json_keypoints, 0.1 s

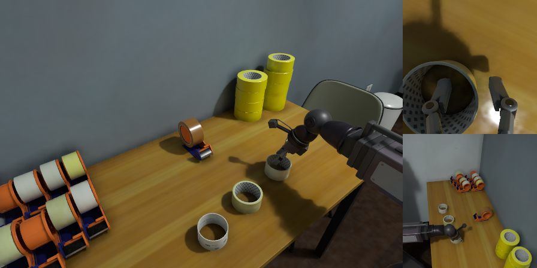R 472 396 37, 14 41 -90, 95 -31 1, 42. Camera -179 539 609, 78 15 -60, 18 -98 -2
{"arm": {"points": [455.7, 347.0, 145.2, 442.9, 405.7, 36.8, 501.7, 386.6, 37.2]}}

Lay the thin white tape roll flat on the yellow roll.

{"arm": {"points": [455.6, 346.8, 143.9, 442.9, 405.8, 35.7, 501.7, 386.7, 36.0]}}
